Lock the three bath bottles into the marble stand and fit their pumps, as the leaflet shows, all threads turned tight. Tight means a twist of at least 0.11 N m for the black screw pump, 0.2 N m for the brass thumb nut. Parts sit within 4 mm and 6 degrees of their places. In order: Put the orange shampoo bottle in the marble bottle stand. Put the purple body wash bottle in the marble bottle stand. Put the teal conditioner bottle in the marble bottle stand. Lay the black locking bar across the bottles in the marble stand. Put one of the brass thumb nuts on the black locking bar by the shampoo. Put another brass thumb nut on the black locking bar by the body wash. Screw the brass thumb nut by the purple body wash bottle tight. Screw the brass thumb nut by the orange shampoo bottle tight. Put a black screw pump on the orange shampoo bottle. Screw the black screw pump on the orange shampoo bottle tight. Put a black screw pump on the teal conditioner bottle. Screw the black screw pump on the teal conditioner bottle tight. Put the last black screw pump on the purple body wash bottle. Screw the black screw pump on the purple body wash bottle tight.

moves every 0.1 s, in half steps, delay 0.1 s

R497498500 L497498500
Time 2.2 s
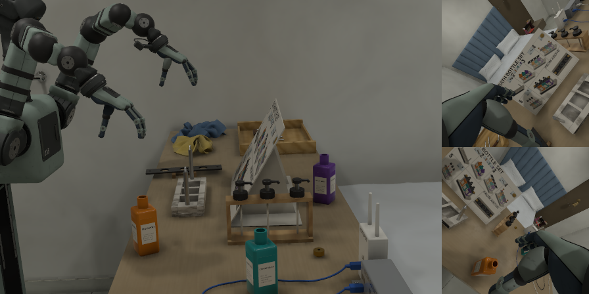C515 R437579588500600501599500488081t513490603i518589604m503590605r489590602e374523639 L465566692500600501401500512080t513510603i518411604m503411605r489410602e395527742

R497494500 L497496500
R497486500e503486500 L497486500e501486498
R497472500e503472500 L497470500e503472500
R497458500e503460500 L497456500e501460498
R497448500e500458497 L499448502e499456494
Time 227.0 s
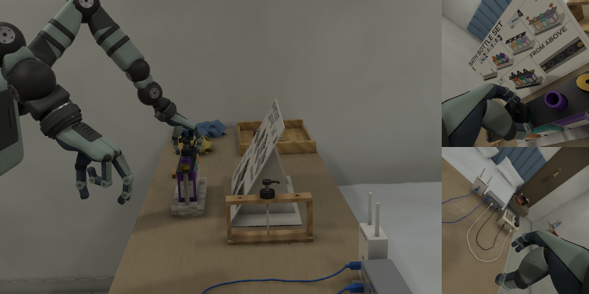C515 R450574466500600500596500471055t512506604i520573605m505573606r492534556e365521449 L472611662500600500406500465037t513486604i520436606m505436606r492466555e407506657

Lt500493501i500506500m500506500
Lt500497499i500502499m500502498
Lt501488497i499505498m500505497r500500498
Lt501480494i498509497m500509496
L499498502498512499500t501479494i498510497m500511496r500500497
L497498500498536499500t501479494i499512497m500512496
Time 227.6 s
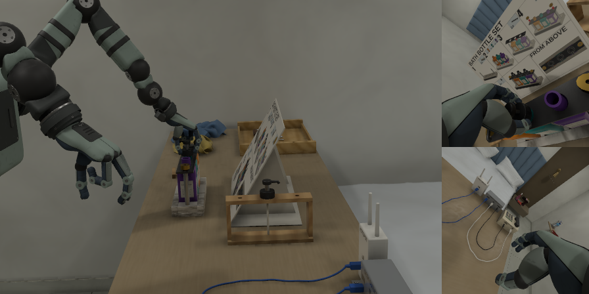C515 R450574466500600500596500471055t512506604i520573605m505573606r492534556e365521449 L472611662500600500406500466028t513482604i520441605m505440605r492466553e406506658

L496498502500560500500r500500498
L496498502500582500500r500500498
L497500503498594499500r500500498
L499500502498600499500
L497500500500600497500r500500498
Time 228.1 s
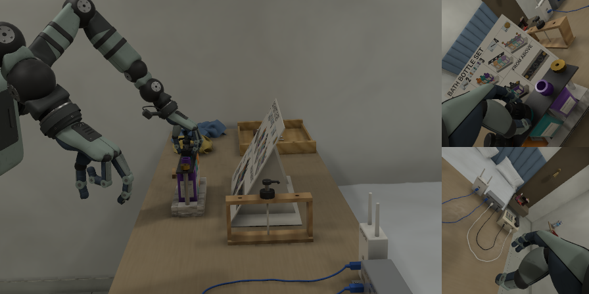C515 R450573466500600500596500471055t512506604i520573605m505573606r492534556e365521449 L472611662500600500405500530028t513482604i521442605m505440605r492466550e402513669

L496500502501598498500
L496498502500598500500
L496500502500598500500t501479494r500499499
L496500502498598499500
L496500502500598500500
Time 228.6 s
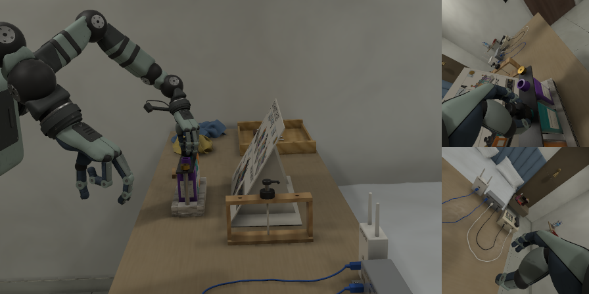C515 R450574466500600500596500471055t512506604i520573605m505573606r492534556e365521449 L472611663500600500464500593028t513482604i521442605m506440605r492466548e412524670

L497500503500598500500
L499500502500598500500r500499499
L497500503500596500500
L496500502502598501500
L497500500502596501500
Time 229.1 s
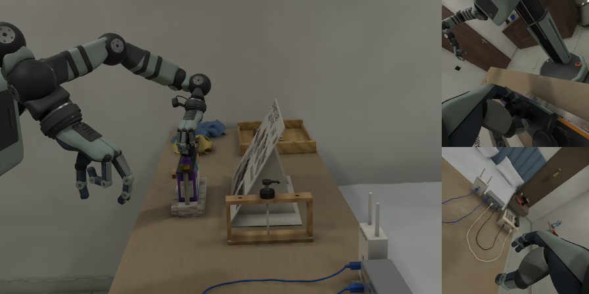C515 R450574466500600500596500471055t512506604i520573605m505573606r492534556e365521449 L472611663501600500550500587028t513481604i521442605m505440605r492464547e425541664

L499500502499596502500
L499500502499588502500e535514448
L497500500500574500500
L497498500501550498500
L497498500500522500500
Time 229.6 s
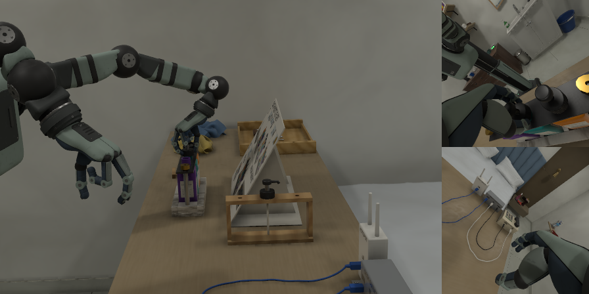C515 R450574466500600500596500471055t512506604i520573605m505573606r492534556e365521449 L472612663500600499596500527028t513482604i521442605m505440605r492464547e432544654

hold
L497498500500500500500
hold
Lt501489498i499505499m500506499
Lt499500500i500501500m500501500
Lt500501500i500499500m500499500
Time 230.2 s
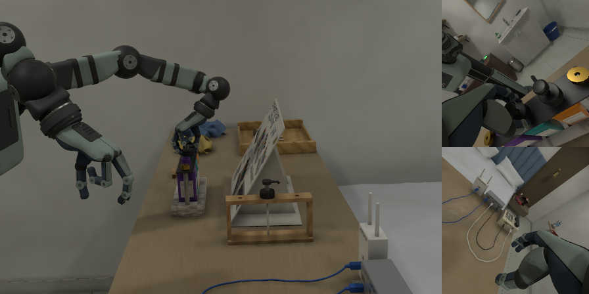C515 R450574466500600500596500471055t512506604i520573605m505573606r492534556e365521449 L472611663500600500598500522030t513483605i521441605m506439606r492464547e432544653

hold
Lt501500500i500499500m500499500
Lt500501500i500499500
Lt500505500i500495500m500495500
Lt500507500i499491500m500491499r500501504
Li499493500r500502505
Lt500503500m500497500r500502506
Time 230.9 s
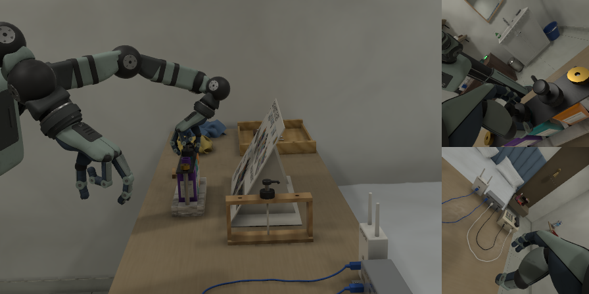C515 R450574466500600500596500471055t512506604i520573605m505573606r492534556e365521449 L472612663500600500598500522045t513489605i520432606m506431605r492465550e433544653

Lr500501505
hold
L497492500m500501500
L497478500r500500502
L497464500r500500501
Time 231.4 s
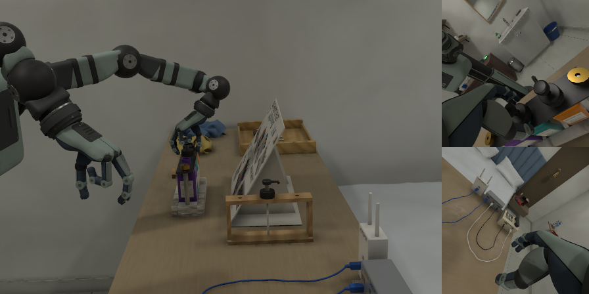C515 R450574466500600500596500471055t512506604i520573605m505573606r492534556e365521449 L472610663500600500598500522047t513490605i520431605m506431605r492467555e432543653

L496454499500498500500e495468496
L497454497500488500500e493468499
L497462497500474500500
L496476499500450500500
L496488502500420500500
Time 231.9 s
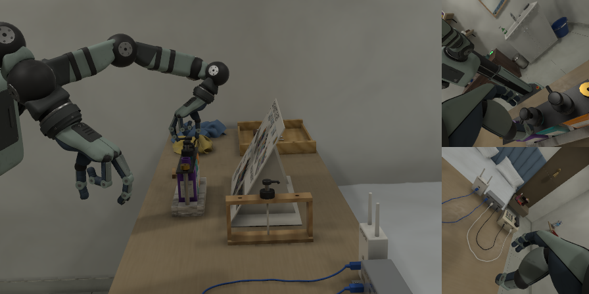C515 R450574466500600500596500471055t512506604i520573605m505573606r492534556e365521449 L472600663500600500591500541047t513490605i520431605m506431605r492467556e429536656

L497498500500400500500
L496500499500392500500
L496498499500390500500
L497496497500392500500
L498498496500392500500
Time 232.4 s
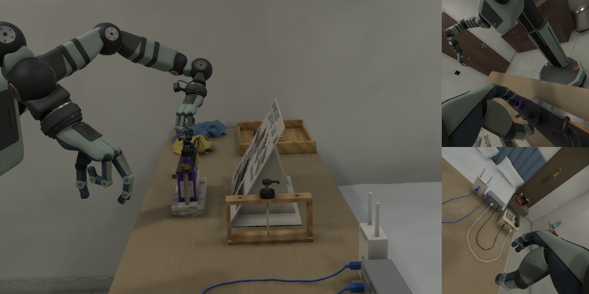C515 R450574466500600500596500471055t512506604i520573605m505573606r492534556e365521449 L472600663500600500519500598047t513490605i520431605m506431605r492467556e415526668

L498498496500392500500
L498498496500392500500
L498498499500392500500
L498498499501392498500
L500498497503392500500
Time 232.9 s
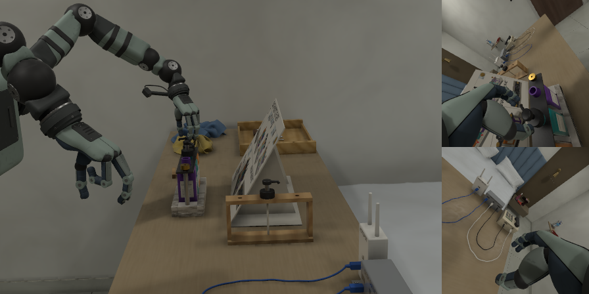C515 R450574466500600500596500471055t512506604i520573605m505573606r492534556e365521449 L472600662500600499428500570047t513490605i520431605m506431605r492467556e397513672

L500498500502392501500e489444454
L500498500502392501500e516438427
L501496498501392498500
L501498498501392498500
L500504500501410498500
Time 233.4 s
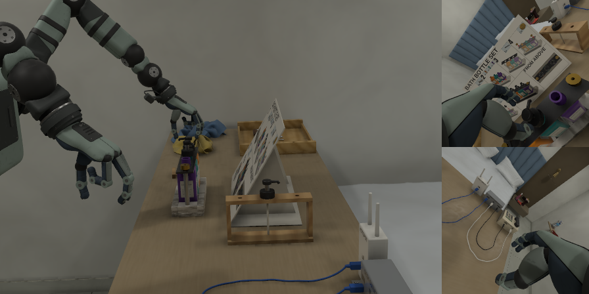C515 R450574466500600500596500471055t512506604i520573605m505573606r492534556e365521449 L472599662499600500402499479047t513490605i520431605m506431605r492467556e399500657

L500516500501442498500
L499532502500470500500
L497544503
L499544502
L497536500
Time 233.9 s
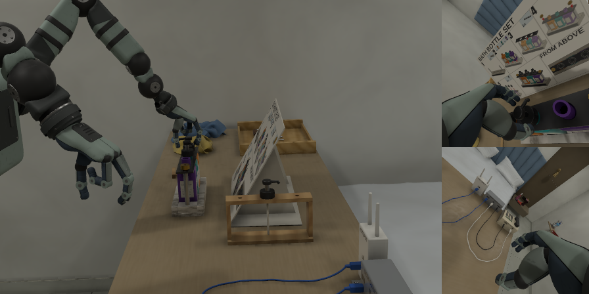C515 R450574466500600500596500471055t512506604i520573605m505573606r492534556e365521449 L472608662500600500412500453047t513490605i520431605m506431605r492467556e409503651

L497524500
L497510500
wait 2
Lt500498500i500502500m500502500
Lt500495500i500505500m500505500
Lt500491500i500508500m500509500
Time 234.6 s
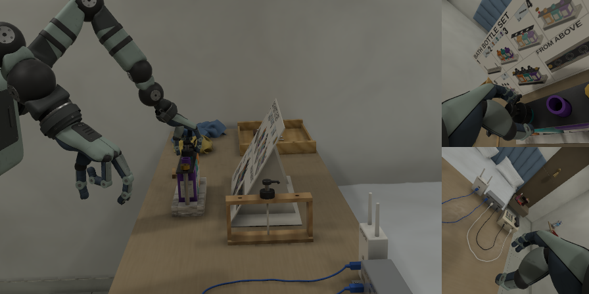C515 R450574466500600500596500471055t512506604i520573605m505573606r492534556e365521449 L472611662500600500412500453045t513490605i520432606m506432605r492467556e411505652

Lt500489500i500510500m500511500
Lt500489500i500511500m500511500
Lt500497499i500501499m500501499r500500499
Lt501490497i499503498m499504497r500500498
Lt502482495i499506498m499507496r500500497
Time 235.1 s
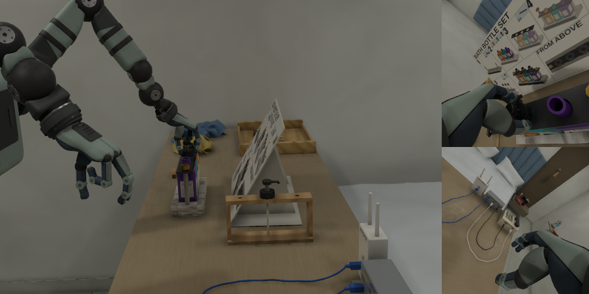C515 R450574466500600500596500471055t512506604i520573605m505573606r492534556e365521449 L472611662500600500412500453030t513483605i520440605m505439605r492466555e411505652

L498498499500504500500
L498498499498526499500t501482495i499510498m500510497r500500498
L499498502498550499500r500500498
L497500503498576499500r500500498
L496500502498594499500r500500498
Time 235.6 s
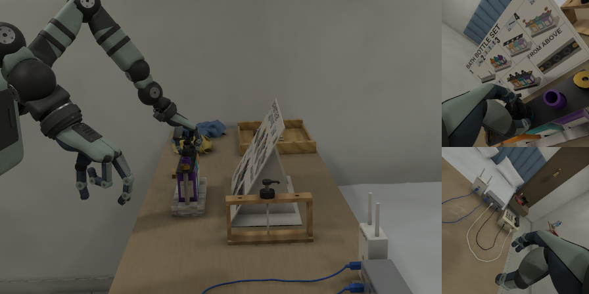C515 R450574466500600500596500471055t512506604i520573605m505573606r492534556e365521449 L472611662499600500401499484028t513481604i520441605m505440605r492466551e406507660

L497500500498604499500t500481495m500510497r500500498
L497500500501606498500t500480495i498510498m500511497r500500498
L497498500501606498500r500499498
L497498500500606500500t500479494
L497500500498606499500r500499499
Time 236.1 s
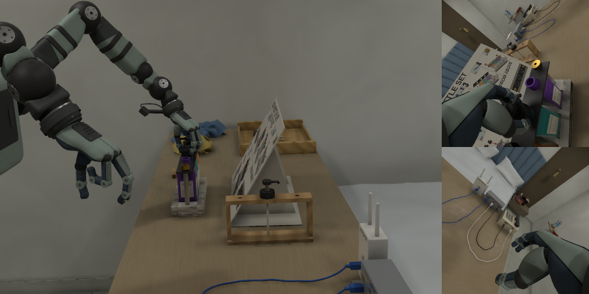C515 R450574466500600500596500471055t512506604i520573605m505573606r492534556e365521449 L472611662500600500429500571028t513482604i520441605m505440605r492466548e407516669

L497500500498606499500
L496500502500604500500
L496500502500604500500r500499499
L497500500500604500500
L496500502500604500500
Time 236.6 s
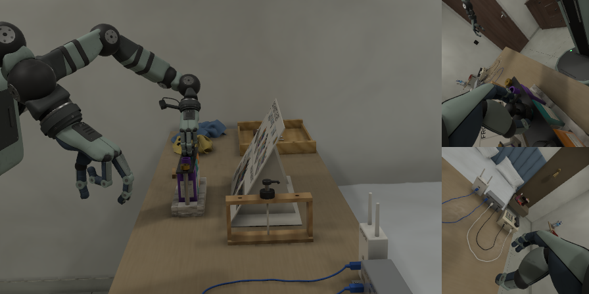C515 R450574466500600500596500471055t512506604i520573605m505573606r492534556e365521449 L472612662500600500518500598028t513481604i520441605m505440605r492464547e419534668

L496500502502602501500
L497500500502600501500
L498500499500586500500
L497498500500568500500
L497498500500538500500
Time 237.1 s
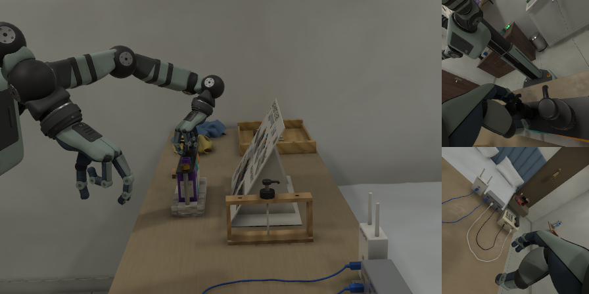C515 R450574466500600500596500471055t512506604i520573605m505573606r492534556e365521449 L472612663500600500584500554028t513481604i520441605m505440605r492464547e429546660

L497498500502514501500
hold
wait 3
L496498499
hold
L496498499
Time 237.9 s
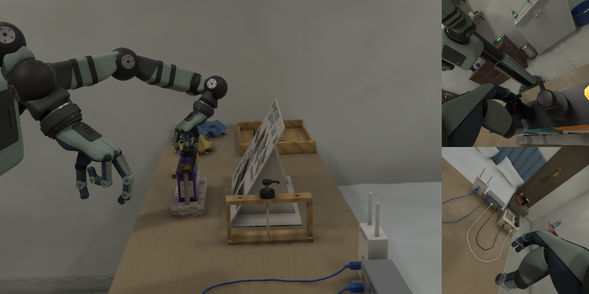C515 R450574466500600500596500471055t512506604i520573605m505573606r492534556e365521449 L472612663499600500587500549028t512481604i520441605m505440605r492464547e430546658

hold
L496498499
hold
Lt500490498i500505499m500506498
Lt501500500i500501500m500501500
Lt500501500i500499500m500499500
hold
Lt500499500i500498500m500499500
Lt500501500m500499500
Lt500504500i500495500m500495500
Lt500508500i500493500m500491500r500501504
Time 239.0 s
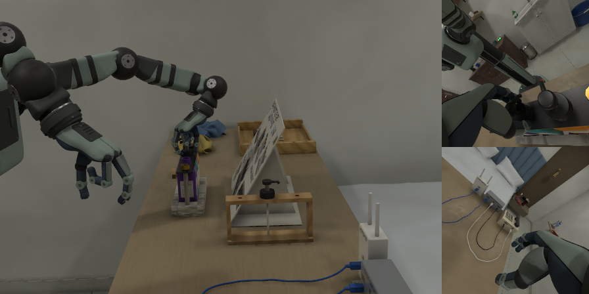C515 R450574466500600500596500471055t512506604i520573605m505573606r492534556e365521449 L472612663500600500587500549034t512484605i520438606m504438606r492464547e430546658

Lt500506500
Lt500503500m501497500r500501505
Lr500501505
hold
L497492500
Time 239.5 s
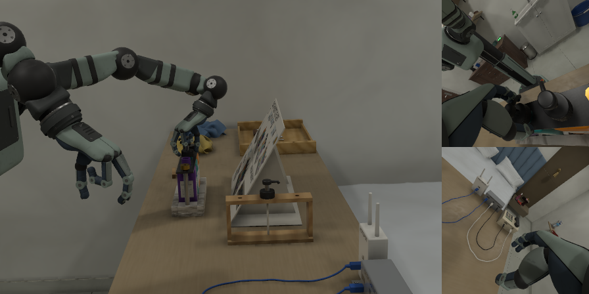C515 R450574466500600500596500471055t512506604i520573605m505573606r492534556e365521449 L472612663500600500587500549046t512490605i520432606m505431606r492466554e430546658

L497478500r500500501
L497462497e496474499
L497452497498496499500e494464498
L497454497500488500500e489466504
L497462500500476500500e485470509
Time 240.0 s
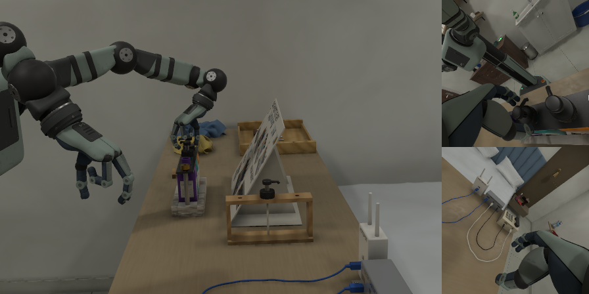C515 R450574466500600500596500471055t512506604i520573605m505573606r492534556e365521449 L472604663500600500586500551046t512490605i520432606m505431606r492466555e428539659

L497476500500452500500e478476521
L497488500500424500500
L496496499500406500500
L496498499500398500500
L497498497500398500500
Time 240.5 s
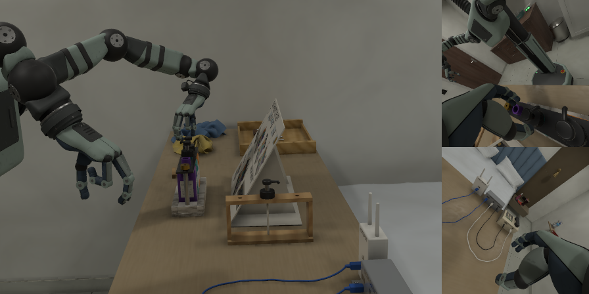C515 R450574466500600500596500471055t512506604i520573605m505573606r492534556e365521449 L472600663500600500541500591046t512490605i520432606m506431606r492466555e418529667

L497498497500400500500
L498498496501400498500
L500498497501400498500
L498498499500398500500
L498498499500398500500
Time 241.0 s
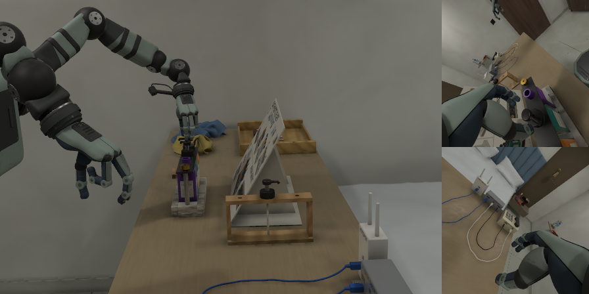C515 R450574466500600500596500471055t512506604i520573605m505573606r492534556e365521449 L472600662499600500452500588046t512490605i520432606m506431606r492466555e403514669

L498498499501398498500
L501498498501400498500
L501498498502400501500
L501498498502398501500
L500504500501416498500
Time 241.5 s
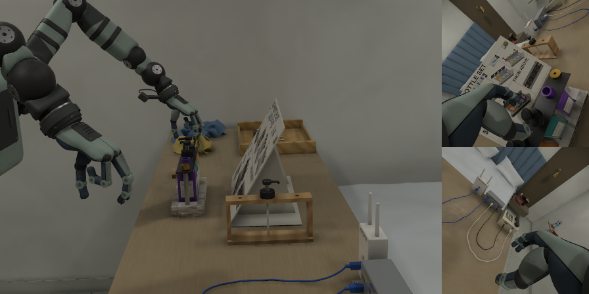C515 R450573466500600500596500471055t512506604i520573605m505573606r492534556e365521450 L472600662499600500401499514046t512490605i520432606m506431606r492466555e397502661

L498516499501446498500
L497530500500472500500
L499542502
L497544503
L499536502
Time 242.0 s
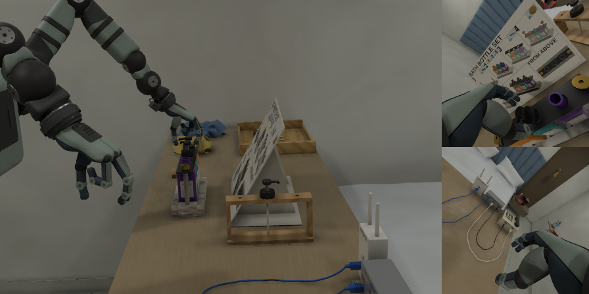C515 R450574466500600500596500471055t512506604i520573605m505573606r492534556e365521449 L472607662499600500402499478046t512490605i520432606m506431606r492466555e404504658

L497524500
L497510500
L497502500
hold
hold
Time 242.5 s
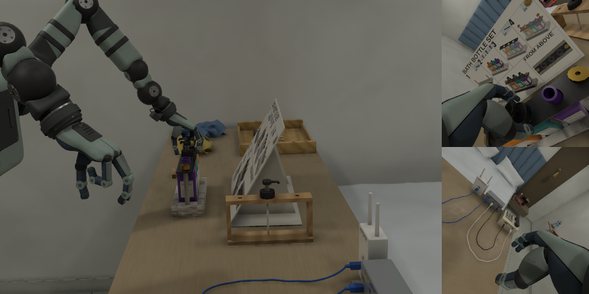C515 R450574466500600500596500471055t512506604i520573605m505573606r492534556e365521449 L472611662500600500402499479046t512490605i520432606m506431606r492466555e406506659

hold
hold
L500498500
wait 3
Lt500496500i500503500m500504500
Lt500493500i500507500m500508500
Lt500490500i500510500m500510500
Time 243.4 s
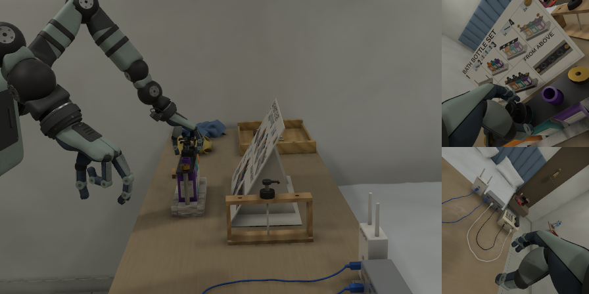C515 R450574466500600500596500471055t512506604i520573605m505573606r492534556e365521449 L472611662499600500402499479043t512489605i520433606m505433606r492466555e406506659

Lt500489500i500511500m500511500
Lt500490500i500506500m500503500
Lt500496499i500502499m500503498
Lt501488497i499506498m500506497r500500498
Lt502481494i498510497m499511496
L499500502501514498500t502479494i498511497m499511496r500500497
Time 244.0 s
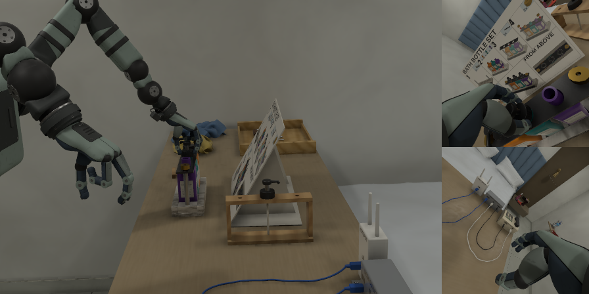C515 R450574466500600500596500471055t512506604i520573605m505573606r492534556e365521449 L472611662499600500402499479029t513482605i520441605m506440605r492466554e406506659

L499498502501538498500t502478494i499512497m499513496
L496498502498564499500m500512496r500500498
L497500503497588500500t501479494i499512497r500500498
L497500503498600499500r500500498
L497500503501606498500
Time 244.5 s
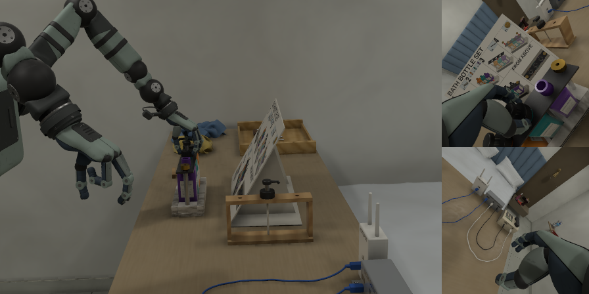C515 R450573466500600500596500471055t512506604i520573605m505573606r492534556e365521449 L472611662499600500405500530028t513482605i520442605m505441605r492466551e403512667

L499500502501606498500t500478493r500500498
L499500502500604500500
L499500502500606500500
L497500503500606500500t500478494r500499499
L497500503500606500500
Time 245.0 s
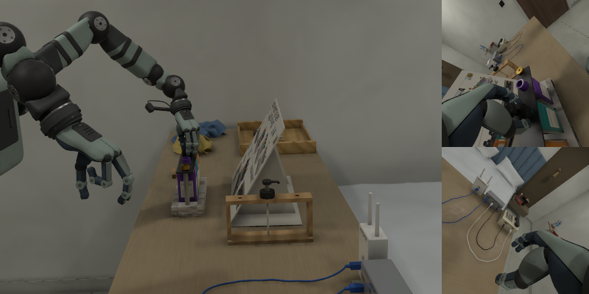C515 R450574466500600500596500471055t512506604i520573605m505573606r492534556e365521449 L472612663500600500470500595028t513482604i520442605m505441605r492466549e414526669

L499500502499604502500
L499500502500604500500r500499499
L499500502500604500500e549564465
L500500500500606500500
L501500498500606500500
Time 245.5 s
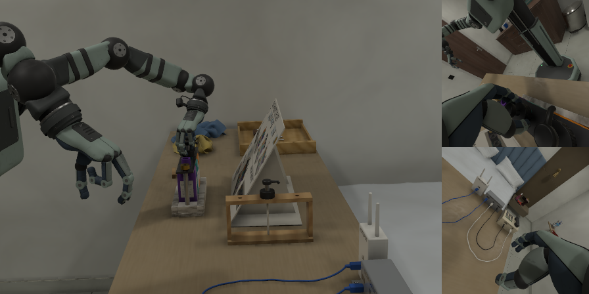C515 R450573466500600500596500471055t512506604i520573605m505573606r492534556e365521449 L472612663500600500560500580028t512481604i520441605m505440605r492464547e426543663

L500500497500596500500e539518444
L500500497500578500500
L498498499500554500500
hold
L497500500502506501500
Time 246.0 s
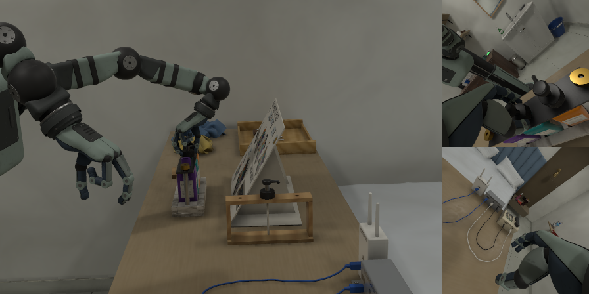C515 R451574466500600500596500471055t512506604i520573605m505573606r492534556e365521449 L472612663500600499597500522028t511482604i520442605m505440605r492464547e432546654

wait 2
Lt501489498i499506499m500506499
Lt501500500i500500501m500501500
Lt500501500i500499500m500499500
hold
Lt500501500i500499500m500499500
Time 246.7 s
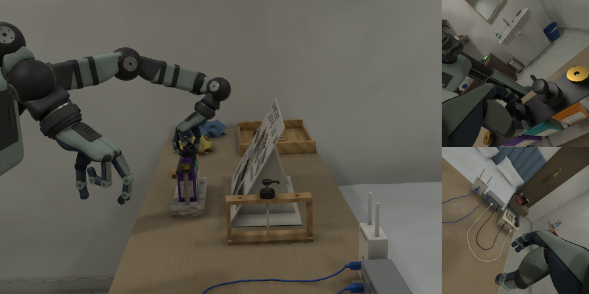C515 R450574466500600500596500471055t512506604i520573605m505573606r492534556e365521449 L472612663499600500598501522032t511484605i520440606m505438606r492464547e433546653

Li500499500
Lt500505500i500495500m500495500
L496498499t501507500i500492499m500491499r500501504
Lm500491499r500502505
Lt501503500m500497500r500502505
Lm500501500r500501504
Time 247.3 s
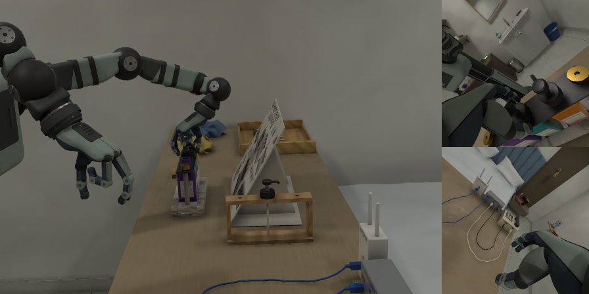C515 R450574466500600500596500471055t512506604i520573605m505573606r492534556e365521449 L472612663499600500598501522047t512490605i520432605m505429605r492466551e433546653

Lr500500503
L497492500
L497480500m500501500
L497466500r500500501e495472496
L496454499498498499500e494460495
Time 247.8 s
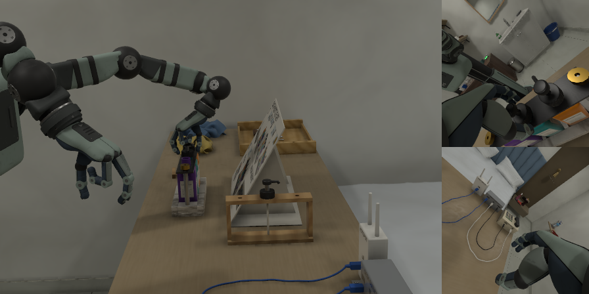C515 R450574466500600500596500471055t512506604i520573605m505573606r492534556e365521449 L472609663499600500598501522047t512490605i520431605m505431605r492466555e432543653

L497452497501488498500e492466501
L497462497501474498500e488478511
L497476500500450500500e482486524
L496490502500418500500
L496498502500398500500
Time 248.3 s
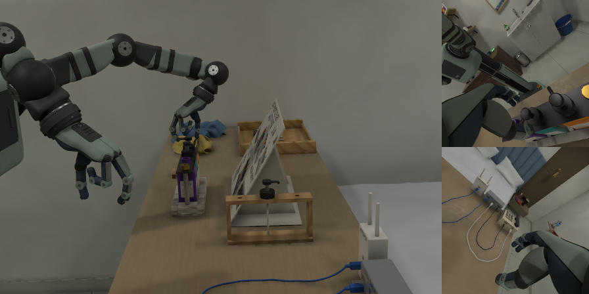C515 R450574466500600500596500471055t512506604i520573605m505573606r492534556e365521449 L472600663500600500588500547046t512490605i520431605m505431605r492466555e427535658

L497500500500392500500
L496498499500392500500
L497498497500390500500
L498498496500390500500
L498498496500390500500
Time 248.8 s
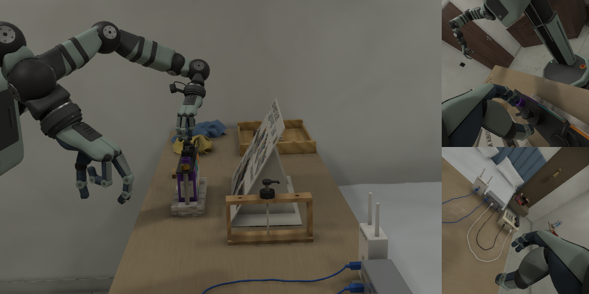C515 R450574466500600500596500471055t512506604i520573605m505573606r492534556e365521449 L472600663499600500509500600046t512490605i520431605m505431605r492466555e412524670

L497498497501390498500
L498498499501392498500
L500498497501392498500
L500498497500392500500
L498498499500392500500e487444456
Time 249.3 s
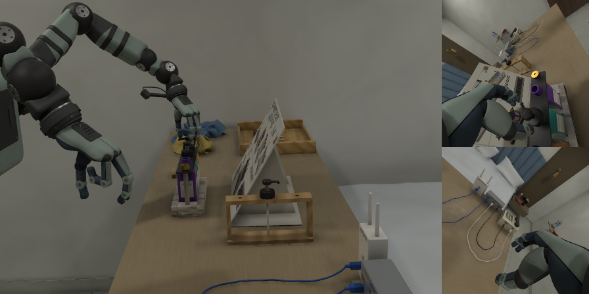C515 R450573466500600500596500471055t512506604i520573605m505573606r492534556e365521449 L472600662499600500421500561046t512490605i520431605m505431605r492466555e395512672

L500496500503390500500e516436425
L501496498503390500500
L501498498501390498500
L500504500501410498500
L500516500501444498500
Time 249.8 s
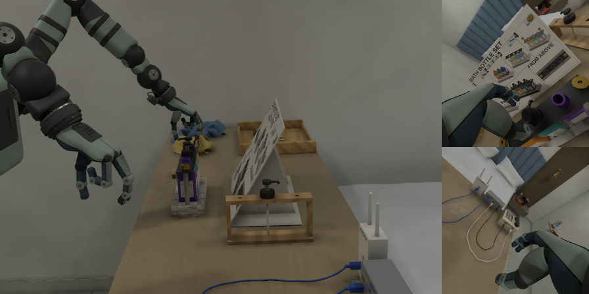C515 R450574466500600500596500471055t512506604i520573605m505573606r492534556e365521450 L472600662500600500405500468046t512490605i520431605m505431605r492466555e402500653

L499532502498472499500
L497542503
L497544503500498500500
L499538502
L497524500
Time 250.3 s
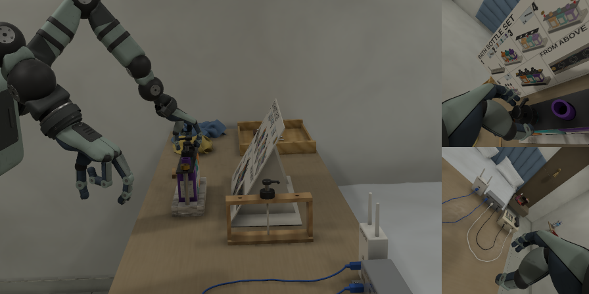C515 R450574466500600500596500471055t512506604i520573605m505573606r492534556e365521449 L472610663500600500413500451046t512490605i520431605m505431605r492466555e410505651

L497510500
hold
hold
hold
Lt500496500i500504500m500503500
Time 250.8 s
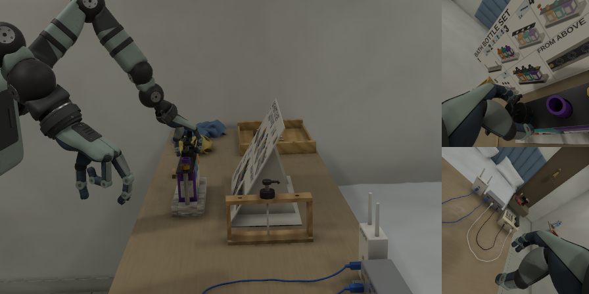C515 R450574466500600500596500471055t512506604i520573605m505573606r492534556e365521449 L472612663500600500413500451046t512490605i520431605m505431605r492466555e411506652

Lt500493500i500507500m500507500
Lt500490500i500510500m500510500
Lt500489500i500511500m500511500
Lt500497500i500503500m500502500
Lt501495499i499500500m500500499r500500499
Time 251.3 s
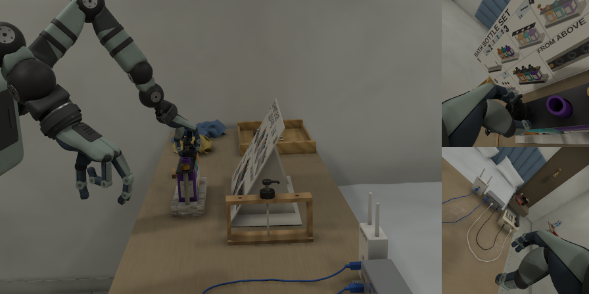C515 R450574466500600500596500471055t512506604i520573605m505573606r492534556e365521449 L472612663500600500413500451031t512484605i521440605m505440606r492466555e411506652

Lt501486496i498503498m500504497r500500498
Lt502479494i498507498m500508497r500500497
L500498500500512500500t502481495i499508498
L500498500500536500500t501481495i499512498m500512497r500500498
L499498502498562499500r500500498
L497500500498584499500i499511498r500500498
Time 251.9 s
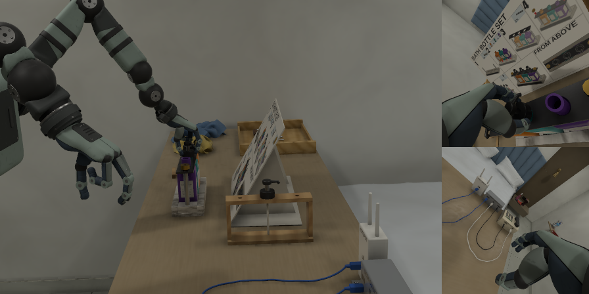C515 R450574466500600500596500471055t512506604i520573605m505573606r492534556e365521449 L472612662500600500406500466028t513481604i520440605m505440605r492466552e407507658

L497500500498596499500t501480494r500500498
L499500502500600500500
L499500502500600500500m500510496r500500498
L498500499500602500500
L498500499498600499500
